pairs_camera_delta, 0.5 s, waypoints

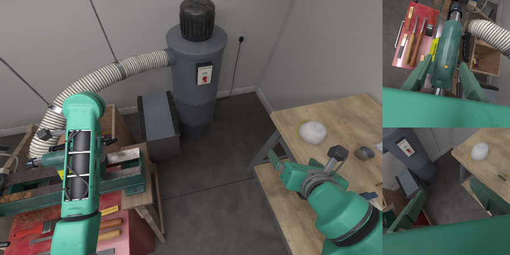R 288 90 494, 17 -24 95, 97 19 -12, 104. L -408 85 595, -56 56 61, -23 -82 53, 62. Base. Camera 1625, 0 -54 -84

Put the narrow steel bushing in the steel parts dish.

L: position x=-70 y=-18 z=-58 rotation rx=-1.0 ry=-3.8 rz=+2.5
